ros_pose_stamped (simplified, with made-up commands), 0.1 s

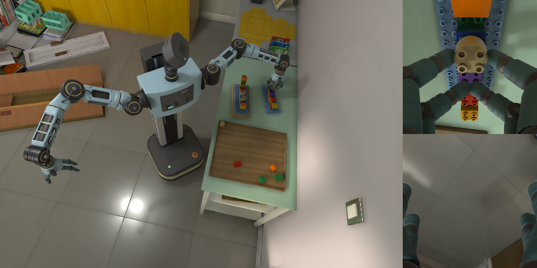R 215 -670 229, 0 0 -100, 0 100 0, 112, tips 19 -66 131, 19 66 131, -19 66 131, -19 -66 131. L 166 708 95, 10 -6 -99, 46 89 -1, 26, tips 19 22 131, 19 -20 131, -19 -7 127, -19 7 127. Base. Camera 844 -306 1358, -40 27 -88, 47 88 5
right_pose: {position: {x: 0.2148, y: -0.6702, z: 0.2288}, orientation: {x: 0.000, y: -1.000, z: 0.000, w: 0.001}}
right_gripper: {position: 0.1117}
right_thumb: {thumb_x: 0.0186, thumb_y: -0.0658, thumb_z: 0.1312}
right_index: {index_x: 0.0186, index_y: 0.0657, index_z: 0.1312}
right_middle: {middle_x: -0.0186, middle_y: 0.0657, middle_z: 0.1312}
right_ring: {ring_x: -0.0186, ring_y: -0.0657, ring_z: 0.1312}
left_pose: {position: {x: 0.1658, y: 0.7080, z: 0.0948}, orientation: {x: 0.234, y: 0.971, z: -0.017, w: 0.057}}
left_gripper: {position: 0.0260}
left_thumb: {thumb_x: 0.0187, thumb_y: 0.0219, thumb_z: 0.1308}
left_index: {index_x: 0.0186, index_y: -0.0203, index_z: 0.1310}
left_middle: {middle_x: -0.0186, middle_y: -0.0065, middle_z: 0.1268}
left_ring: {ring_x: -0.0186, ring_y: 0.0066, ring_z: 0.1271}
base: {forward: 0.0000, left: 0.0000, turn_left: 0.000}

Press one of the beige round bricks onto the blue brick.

right_pose: {position: {x: 0.2149, y: -0.6703, z: 0.2288}, orientation: {x: 0.000, y: -1.000, z: 0.000, w: 0.001}}
left_pose: {position: {x: 0.1665, y: 0.7072, z: 0.0900}, orientation: {x: 0.233, y: 0.971, z: -0.016, w: 0.057}}
left_gripper: {position: 0.0108}
left_thumb: {thumb_x: 0.0187, thumb_y: 0.0100, thumb_z: 0.1271}
left_index: {index_x: 0.0186, index_y: -0.0013, index_z: 0.1240}
left_middle: {middle_x: -0.0186, middle_y: -0.0032, middle_z: 0.1260}
left_ring: {ring_x: -0.0186, ring_y: 0.0034, ring_z: 0.1258}
base: {forward: -0.0002, left: 0.0001, turn_left: 0.000}
